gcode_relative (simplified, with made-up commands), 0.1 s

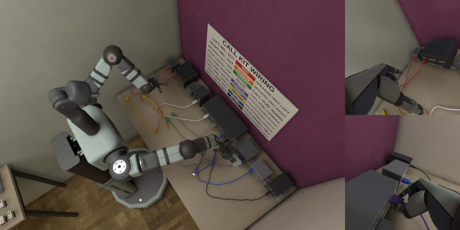R 625 -450 51, 54 -4 -84, -9 -100 -1, 7, tips 8 26 103, 13 53 105, 6 38 53, -8 37 47. L 480 187 205, 20 -7 -98, -34 -94 0, 60, tips 13 10 103, 13 -88 104, 6 -37 62, -9 -34 55. Base. Camera 210 -557 1411, 17 39 -91, 82 -56 -9

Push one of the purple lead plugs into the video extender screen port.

T1 G91 G1 X-1.9 Y-1.0 Z-0.2 A0.0 B0.5 C0.0 S0.0
T1 M100 (thumb) -4.0 -16.0 7.0
T1 M100 (index) -3.0 17.0 9.0
T2 G91 G1 X0.3 Y0.0 Z-0.2 A0.0 B0.0 C0.0 S49.4
T2 M100 (thumb) 0.0 -3.0 0.0
T2 M100 (index) 0.0 3.0 0.0
M100 (base) 0.1 0.0 0.0
